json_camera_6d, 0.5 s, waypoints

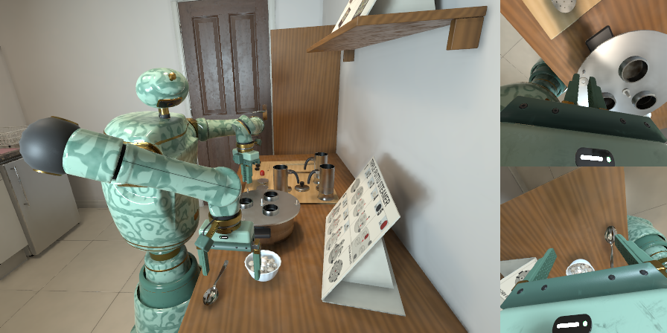R -43 238 617, 6 94 34, -98 -1 20, 110. L -11 51 1073, 6 94 33, 63 22 -74, 17. Base. Camera 1388, -6 -94 -33
{"right": {"position": [-0.043, 0.238, 0.617], "rotation": [-0.185, 0.342, -0.921, -0.981, -0.005, 0.195], "gripper": 0.110}, "left": {"position": [-0.011, 0.051, 1.073], "rotation": [0.772, -0.250, 0.585, 0.633, 0.218, -0.743], "gripper": 0.017}, "base": [0.000, 0.000, 0.000]}

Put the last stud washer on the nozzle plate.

{"right": {"position": [-0.043, 0.238, 0.617], "rotation": [-0.185, 0.342, -0.921, -0.981, -0.005, 0.195], "gripper": 0.110}, "left": {"position": [-0.011, 0.074, 1.078], "rotation": [0.772, -0.250, 0.585, 0.633, 0.219, -0.743], "gripper": 0.000}, "base": [0.000, 0.000, 0.000]}
